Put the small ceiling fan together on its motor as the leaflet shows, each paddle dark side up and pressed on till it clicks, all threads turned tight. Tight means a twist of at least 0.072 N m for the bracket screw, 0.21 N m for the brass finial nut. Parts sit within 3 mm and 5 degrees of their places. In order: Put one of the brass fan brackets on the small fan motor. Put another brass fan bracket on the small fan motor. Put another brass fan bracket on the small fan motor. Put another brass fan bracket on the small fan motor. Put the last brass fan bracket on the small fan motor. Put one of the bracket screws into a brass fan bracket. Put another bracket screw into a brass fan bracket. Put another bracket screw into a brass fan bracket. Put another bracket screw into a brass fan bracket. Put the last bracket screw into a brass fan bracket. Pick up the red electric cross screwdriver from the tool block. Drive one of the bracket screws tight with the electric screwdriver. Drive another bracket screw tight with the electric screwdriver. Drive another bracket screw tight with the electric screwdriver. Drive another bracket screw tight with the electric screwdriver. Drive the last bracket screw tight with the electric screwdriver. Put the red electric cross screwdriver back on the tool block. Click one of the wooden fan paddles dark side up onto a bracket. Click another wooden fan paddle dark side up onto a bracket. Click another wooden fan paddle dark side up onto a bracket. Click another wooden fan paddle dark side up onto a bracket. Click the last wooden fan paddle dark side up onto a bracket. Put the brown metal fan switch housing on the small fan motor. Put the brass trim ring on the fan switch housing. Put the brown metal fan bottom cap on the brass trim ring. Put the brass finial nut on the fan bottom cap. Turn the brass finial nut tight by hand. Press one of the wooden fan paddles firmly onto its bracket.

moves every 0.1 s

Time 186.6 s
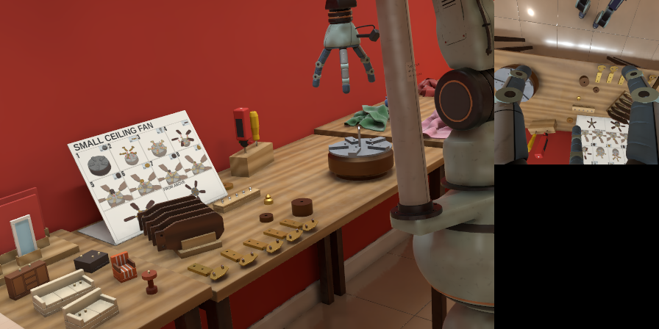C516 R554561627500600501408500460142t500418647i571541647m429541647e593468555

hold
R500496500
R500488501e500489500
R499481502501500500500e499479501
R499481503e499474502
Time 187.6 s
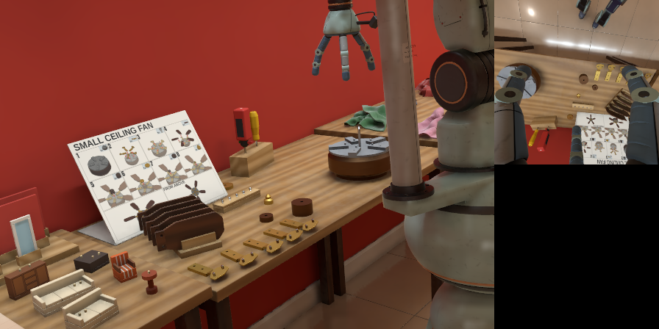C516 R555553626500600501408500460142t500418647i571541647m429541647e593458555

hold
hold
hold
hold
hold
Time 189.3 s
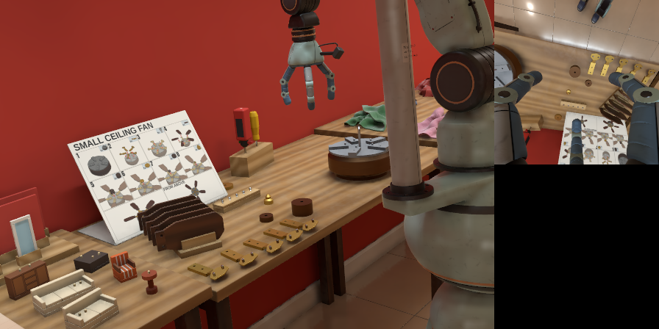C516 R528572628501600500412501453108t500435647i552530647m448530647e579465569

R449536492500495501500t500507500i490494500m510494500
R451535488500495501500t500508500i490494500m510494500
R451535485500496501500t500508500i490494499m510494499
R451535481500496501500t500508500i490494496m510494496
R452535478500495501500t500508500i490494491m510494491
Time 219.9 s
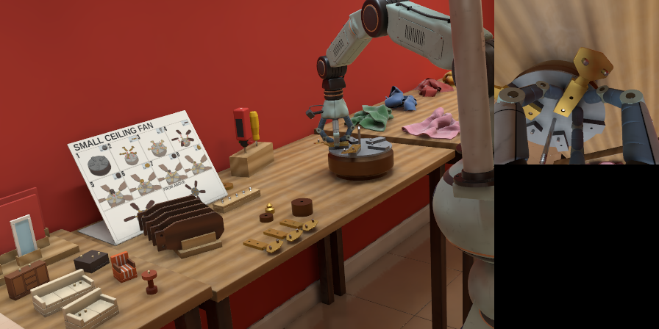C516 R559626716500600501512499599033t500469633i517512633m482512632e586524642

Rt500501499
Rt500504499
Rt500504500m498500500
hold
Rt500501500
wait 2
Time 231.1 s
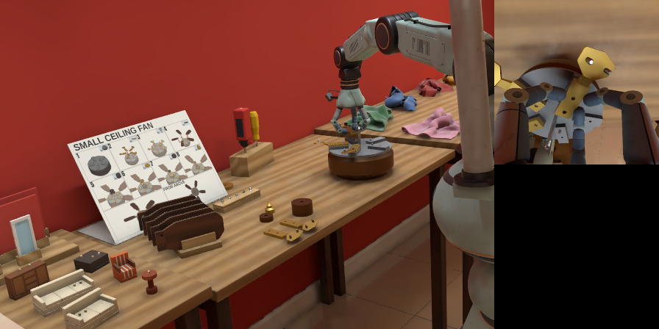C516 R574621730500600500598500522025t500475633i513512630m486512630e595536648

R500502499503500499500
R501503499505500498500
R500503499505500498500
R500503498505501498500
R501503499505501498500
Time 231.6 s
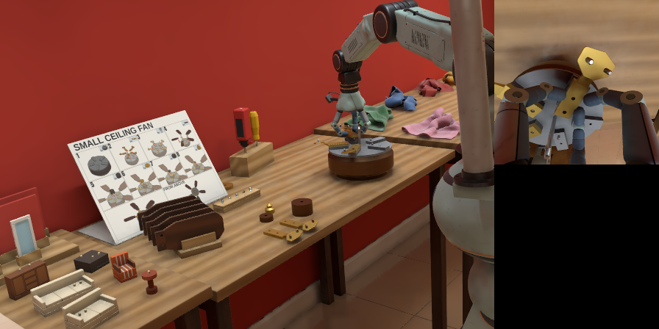C516 R575623729503600509598495521025t500475633i513512630m486512630e593529646

R501504499504500499500
R500504500501500499500
R500504500
R500505500499500500500
R500505500499500500500
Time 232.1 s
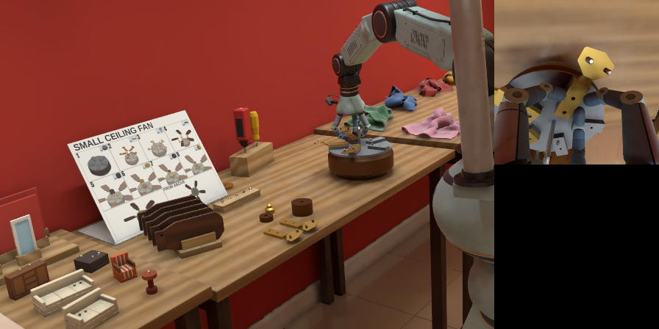C516 R575626729504599510598494521025t500475633i513512630m487512630e593528646

R500505500499500499500
R500503500499500499500
R501502500499500500500
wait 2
R500502500
hold
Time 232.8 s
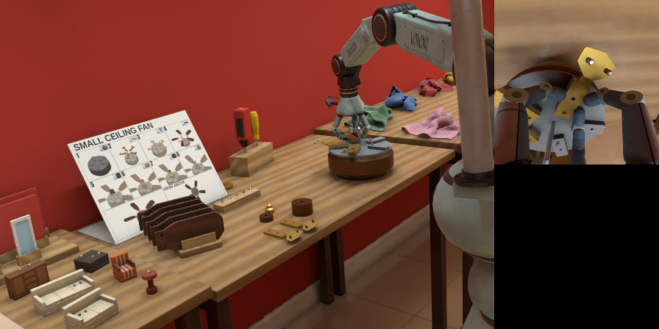C516 R575626729505600508598494521025t500475632i513512630m487512630e593531646

hold
R500500500
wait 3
Rt500505497i498496498m502496498
Rt500501500i500499500m500499500
Rt500498500i502501500m498501500
Rt500496500i504502500m496502500
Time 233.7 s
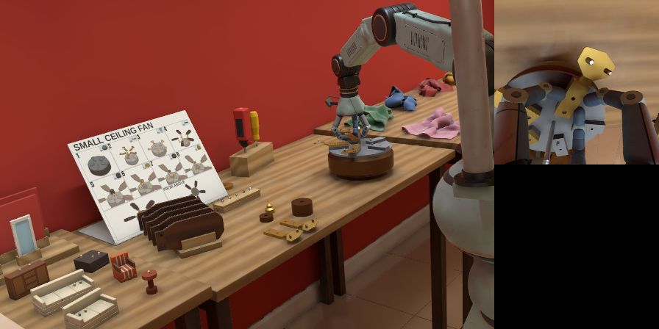C516 R575626729505600508598493521026t500474632i513512630m487512630e593531646

Rt500495500i508503501m493503501
Ri508502502m491502502
Rt500500501i507501502m493501502
Rt500502500i505500502m495500502
hold
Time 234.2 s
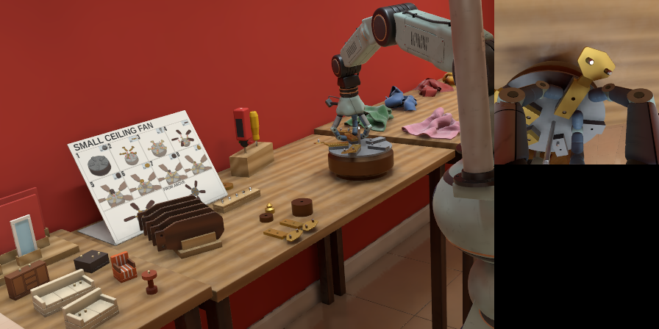C516 R575626729505600508598493521040t500470633i523515632m477515632e593531646

hold
R500496500t500497501i504502501m496502501
R500490500
R495484500
R488480500500499500500t500499500
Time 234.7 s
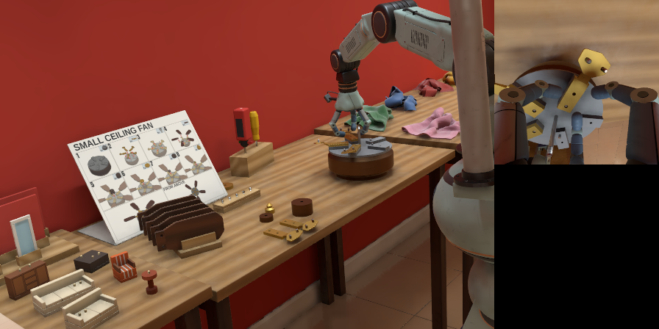C516 R573621729505600509598493521048t500468633i527516633m473516633e593529646

R476479499499497500500i501500500m499500500
R464480497499496500500
R453486492499495500500
R445490487499495501500
R443494480499494501500
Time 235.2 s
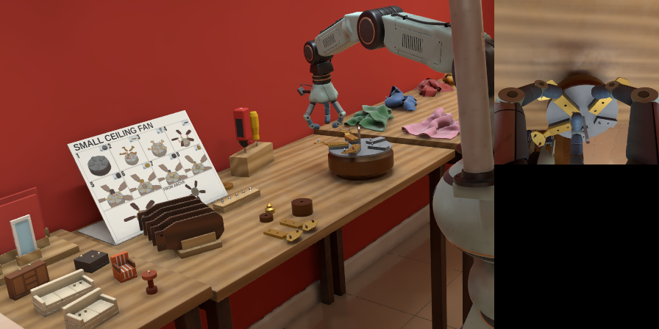C516 R550613725504600507595494529048t500468633i528516633m472516633e583531643

R444496475499494500500
R446497471499494500500
R449499467499494501500
R452500462499494501500
R455502459499494501500
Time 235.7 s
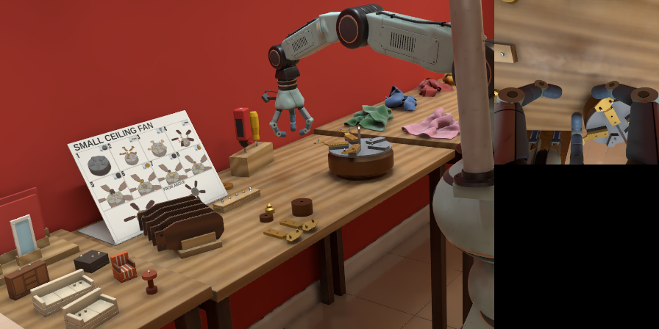C516 R521612706502600506591495540048t500468633i528516633m472516633e569528634

R459504456499494500500
R462505453498494500500
R465507450498494501500
R470508449499494501500
R474509446499494500500
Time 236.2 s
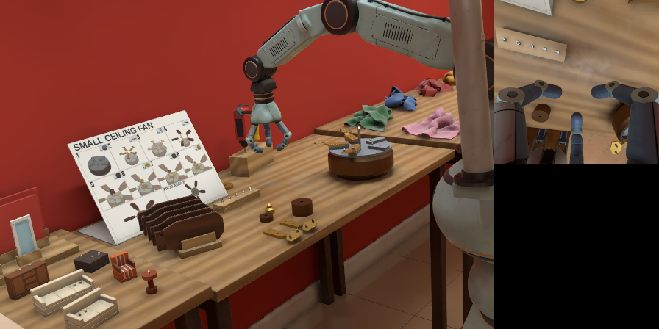C516 R502616679501600505586496551048t500468633i528516633m472516633e558518621

R478510445499494500500
R482512444498494501500
R486513442498494501500
R490514442499494500500
R494516442499494500500
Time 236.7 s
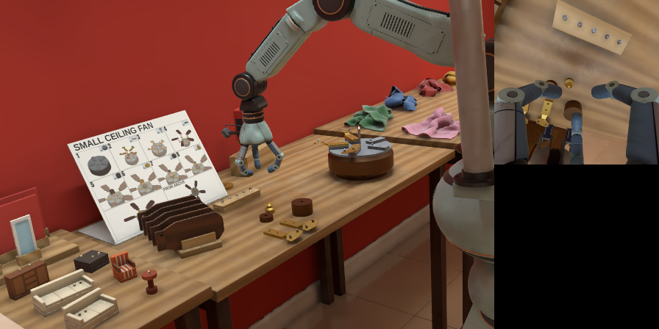C516 R494623648500600503580498560048t500468633i528516633m472516633e552508608

R499517442498494500500
R503518443498495500500
R507520444498495500500
R511521445499495500500
R515521450499495500500
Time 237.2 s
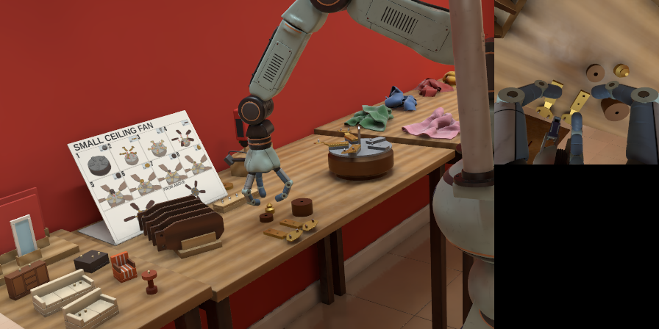C516 R498634616500600502573499568048t500468633i528516633m472516633e547503595

R517520455499496500500
R515516467499497500500
R512512477499498500500
R506507489499499500500
hold
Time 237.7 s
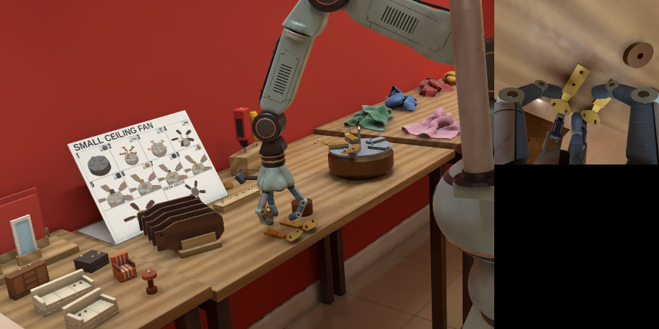C516 R504641603500600501570500571048t500468633i528516633m472516633e545502589

R500500500
hold
R500500500
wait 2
R499505501
R499510501
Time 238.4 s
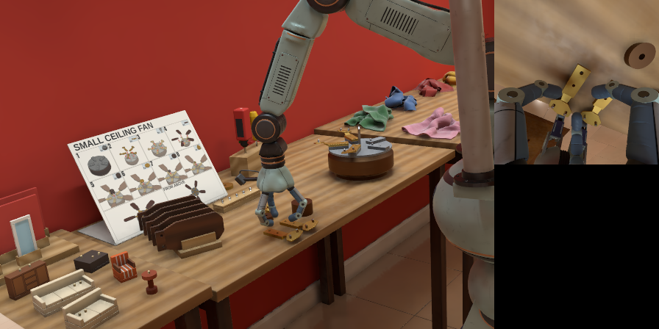C516 R503642603500600500570500571048t500468633i528516633m472516633e545503589

R499514502500499500500
R498516502
R498517501
R499515501
R500510501
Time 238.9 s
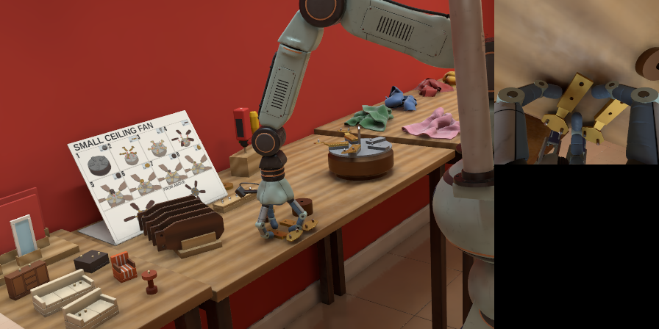C516 R503650604500600500570500572048t500468633i528516633m472516633e541510591

R500506501
R500503500
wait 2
Rt500504500i496497500m504497500
hold
Ri496497500m504497500
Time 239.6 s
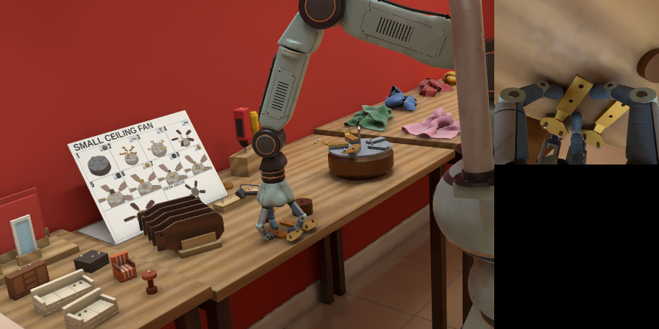C516 R503651604500600500570500572042t500471633i525514632m475515633e541511591

Rt500506500i496498500m504498500
Rt500506500i496498500m504498500
Rt500501500i496498500m504498500
Ri498499500m499500500
Rt500502498i497497498m503497498
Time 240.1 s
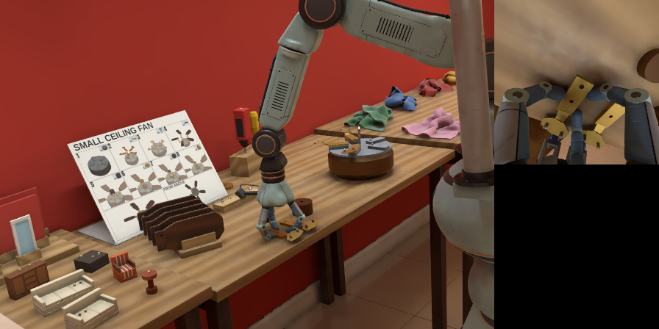C516 R503651604500600500570500572035t500473633i521513633m478513633e541511591

Rt500506497i494495496m507495496
Rt500509496i491494494m510493494
Ri492494495
Rt500510496i494494496m506493496
Ri497493498m504493497
Rm503493498
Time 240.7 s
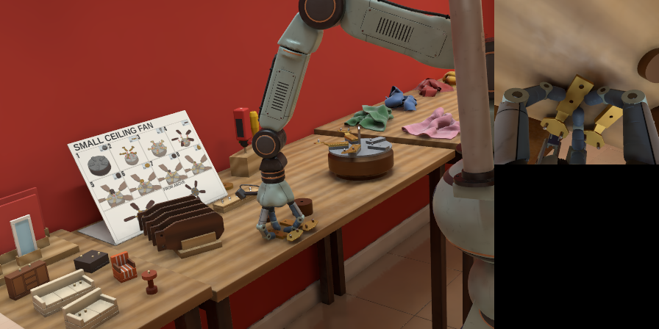C516 R503651604500600500570500572027t500474632i515512630m485512630e541511591

hold
R500498500i498492497m502492497
R500492501
R498483506500499500500
R495475513500497500500
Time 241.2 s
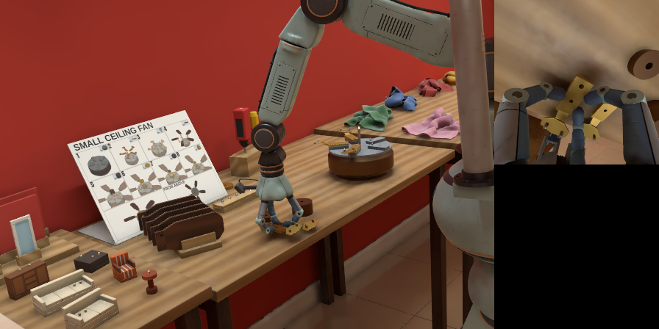C516 R502646606500600500569500573027t500474633i515512630m485512631e542508591

R492468523499495500500t500510495i499491498m501491497
R490464533500493500500
R490463543500492499500t500509495i495494495m506494495
R492463550500490499500
R496467552500489499500
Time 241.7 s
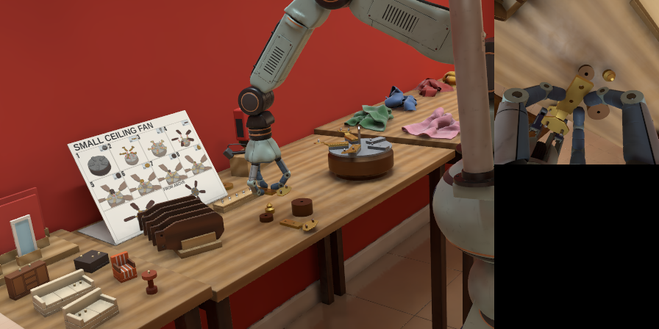C516 R498626628501600500556500583025t500474633i514512630m487512630e550501597

R500469554500489500500
R504472555500489500500
R508474557500488499500i497494498m502494497
R513476557500488499500
R517478556500488500500
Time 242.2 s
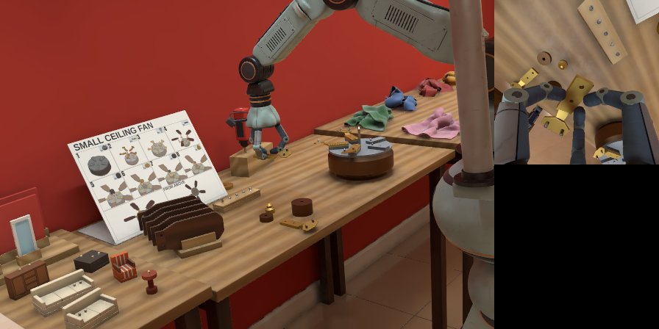C516 R502612659502600500537500593025t500475632i513512630m487512630e557503609

R521480556500487500500
R525483554500487500500
R529486553500487500500
R534489552500487499500
R537491550500487500500
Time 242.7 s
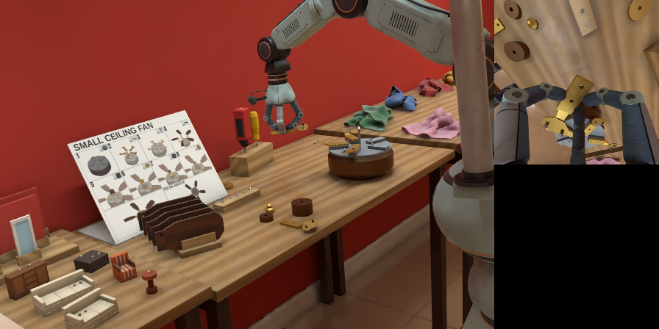C516 R518603688502600499513501599025t500475632i513512630m487512630e566509623

R541494547500487500500
R545497543501487500500
R548500540500487500500
R550502537500486500500
R553506534500486500500
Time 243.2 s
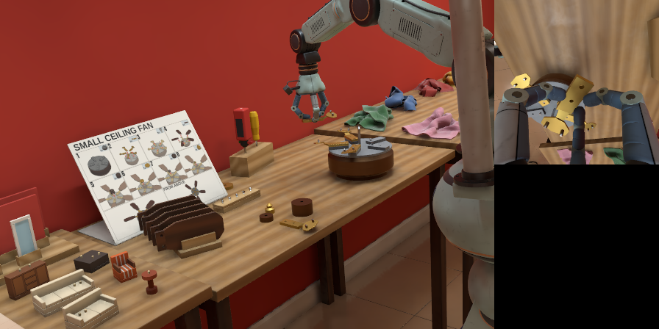C516 R543603711502600499487501599025t500475632i513512630m487512630e578516635

R555509530500486500500
R557512525500486500500
R557515519501487501500
R558519514501487501500
R556522509500488500500
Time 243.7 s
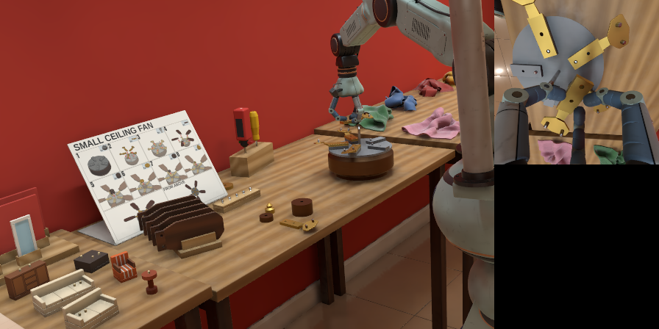C516 R575611722501600500462501593025t500475632i513512630m487512630e593518643

R550524504500489500500
R541523500501491500500
R529519498501493500500
R517512498500496500500
hold
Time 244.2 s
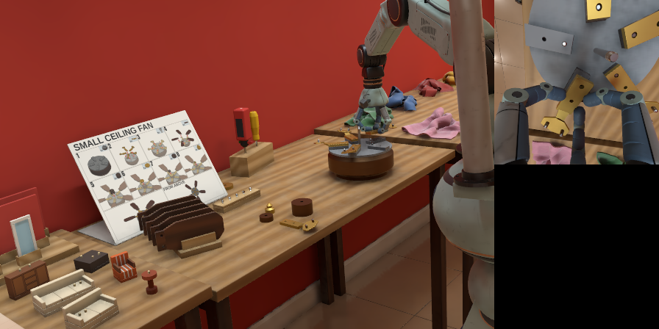C516 R592621722500600500450500587025t500475632i513512630m487512630e603519645

hold
hold
hold
hold
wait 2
R500501500502500499500
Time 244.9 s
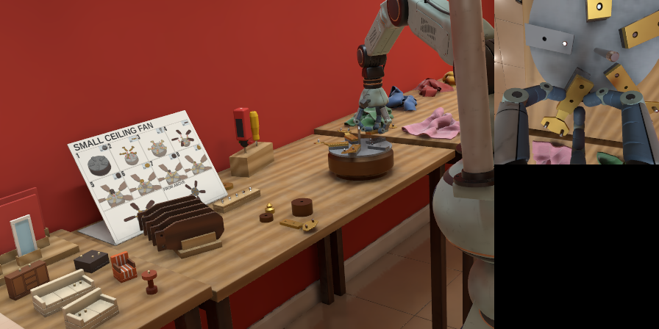C516 R592621722500600500451500587025t500475632i513512630m487512630e603519645

R500503499504500498500
R499504499506500498500
R499505499507500498500
R500505499505500499500
R500505499
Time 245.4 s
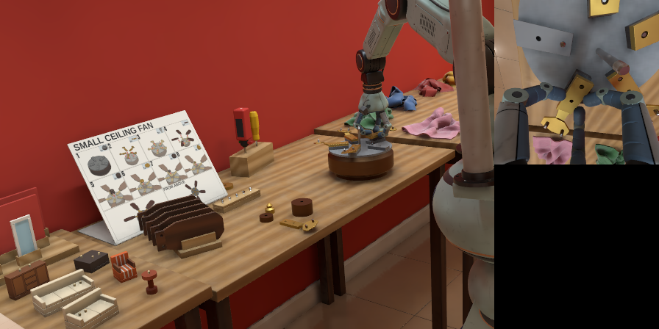C516 R591624722503599510450493587025t500475632i513512630m487512630e601515643

R500504500500500501500
R500505500
R501505500499500501500
R500505500499500501500
R500503500
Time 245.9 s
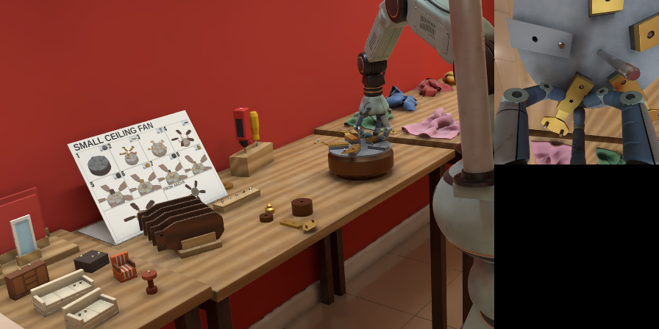C516 R591626722501600508450493587024t500474632i513512630m487512630e602517644

R500502500500500501500
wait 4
R500500500
hold
hold
hold
Rt500506498i499496498m502496498
Rt500501500i500499500m500499500
Rt500498500i502501500m498501500
Rt500496499i503502500m496502500
Rt500494500i508504501m492503501
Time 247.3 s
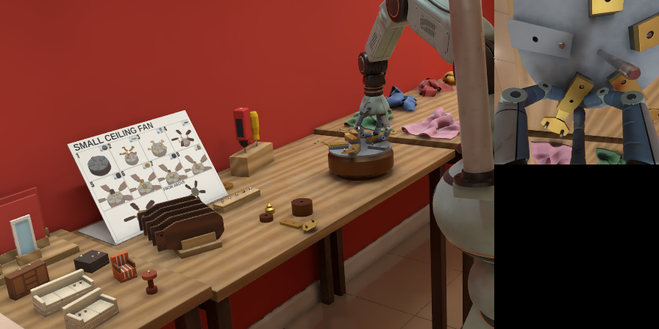C516 R591626722501600508451493587028t500472632i514513629m486513630e602516644

Rt500496500i509502502m492502502
Rt500500501i508501502m493501502
Rt500502500m495500502
Ri503500501
Rt500502500m498500501
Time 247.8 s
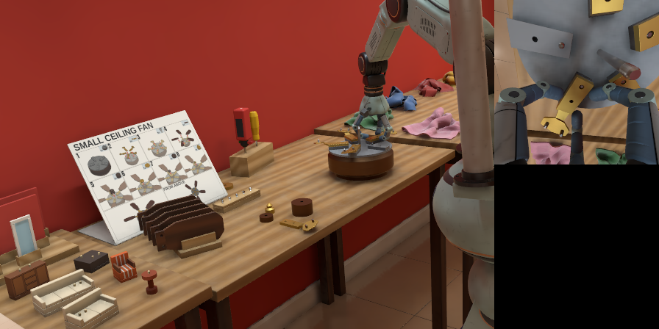C516 R591626722501600508451493587041t500471633i524515632m476514632e602516644

Rt500501500
R500499500t500497501i504501501m496502501
R499494500
R496488499500498500500t500497500
R490479497499496500500
R481473495499493499500
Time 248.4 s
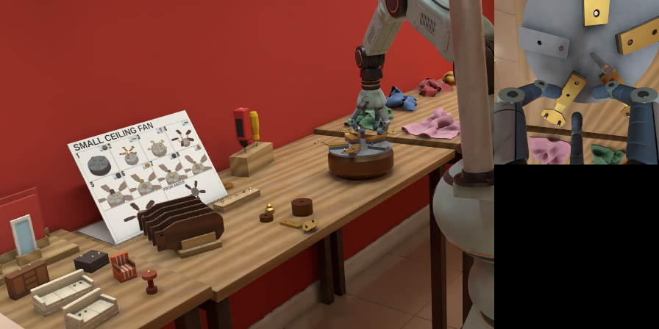C516 R588619721500600508447493584048t500468633i527516633m473516633e601513643

R470469492499489499500
R460471487499485499500
R454473483499483499500
R452477479499481499500
R451481475499480499500
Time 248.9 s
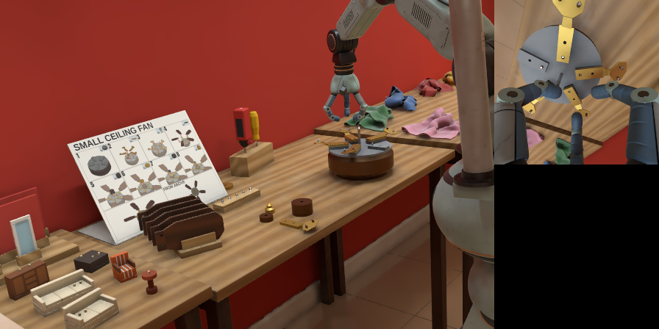C516 R565605712500600507423496564048t500468633i528516633m472516633e591504635

R451485470498480499500
R452489466498479499500
R454492464498479500500
R456496462498479500500
R459499459499479499500
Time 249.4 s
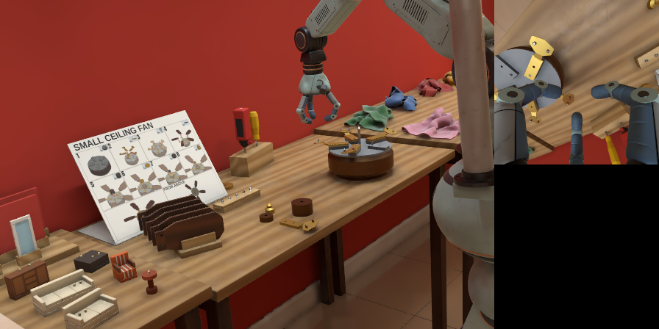C516 R540600692500600505404499529048t500468633i528516633m472516633e580497624

R461503456499479499500
R464506454499479500500
R468510453498479500500
R471513452498480499500
R474517451499480499500
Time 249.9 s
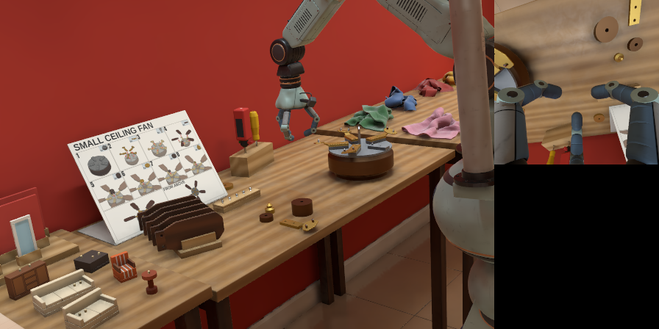C516 R523604669500600503400501494048t500468633i528516633m472516633e570492613

R477519449499479500500
R481522449498479500500
R484525449498480500500
R488528450499481500500
R491531450499481500500
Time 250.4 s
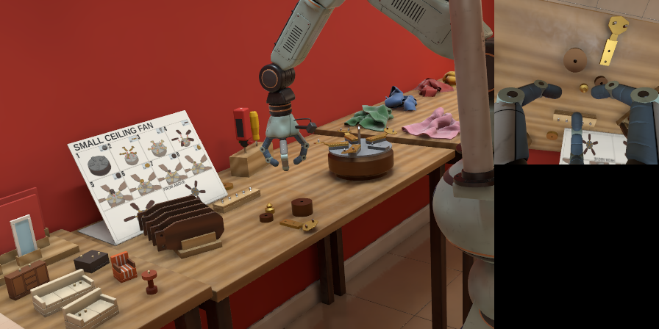C516 R512619638500600502412501453048t500468633i528516633m472516633e561492603

R494534452499482500500
R498536455499483500500
R500536460499485500500
R502531467499488500500
R502525476499491500500
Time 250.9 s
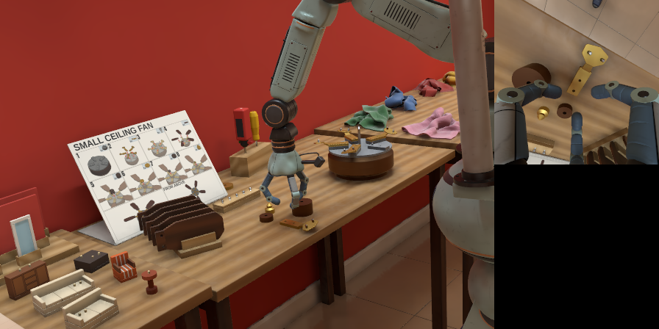C516 R512637617501600501428501431048t500468633i528516633m472516633e552499597

R502517485499494501500
R501508493
R501502499500500500500
hold
hold
hold
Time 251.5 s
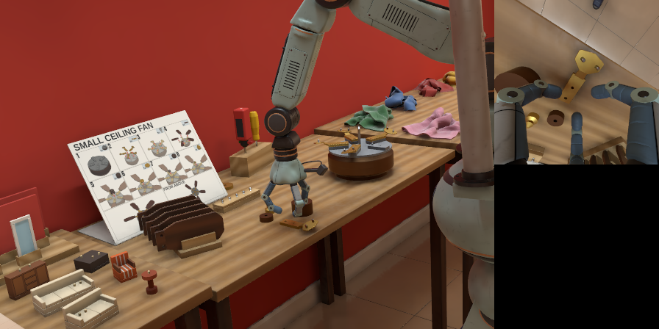C516 R512641614500600500431500428048t500468633i528516633m472516633e549501596

R499504500
R499509501
R498514502
R498517502
R499517501
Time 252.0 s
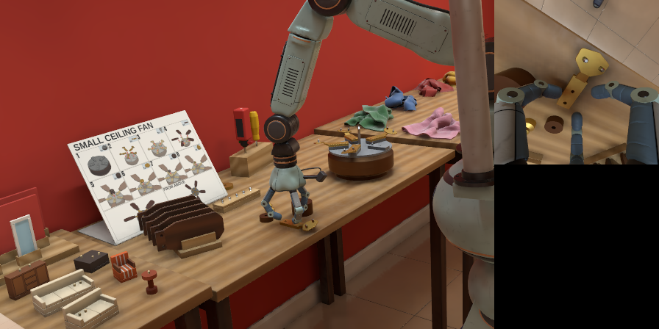C516 R512646615500600500430500428048t500468633i528516633m472516633e547506597

R499514501
R500510501
R500506500
R500502500
R500501500
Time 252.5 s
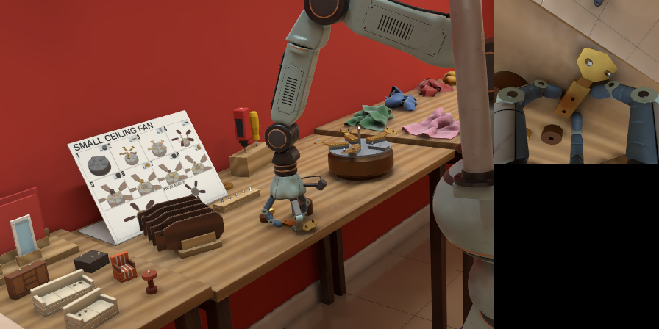C516 R511651615500600500430500428048t500468633i528516633m473516633e545510598

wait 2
Rt500505500i495498500m504497500
hold
Ri495498500m504497500
Rt500506500i496497500m504498500
Rt500506500i496497500m504498500
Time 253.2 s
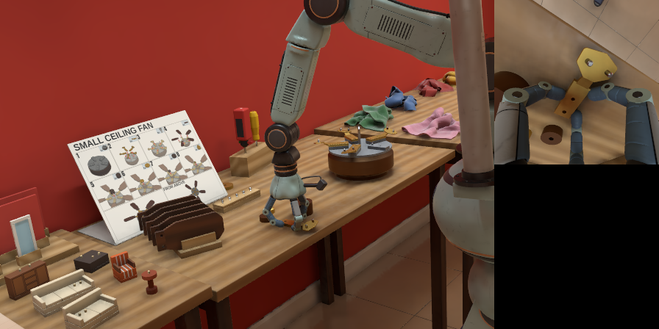C516 R511651615500600500430500428036t500474633i522513633m477513633e545510598

Rt500500499i496497500m502499500
Rt500500499i498498499m502498499
Rt500504497i495496496m505496496
Rt500509496i492495495m509494495
Rt500509496i492494495m509494495
R500500500t500510496i493493496m507493496
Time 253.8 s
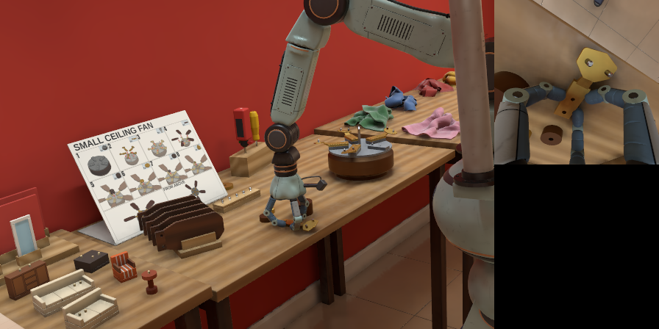C516 R511651615500600500430500428028t500474632i516512631m484512630e545510598

Rm504493497
Ri496493497
Ri497492497m502492498
hold
R500498500
R500493501
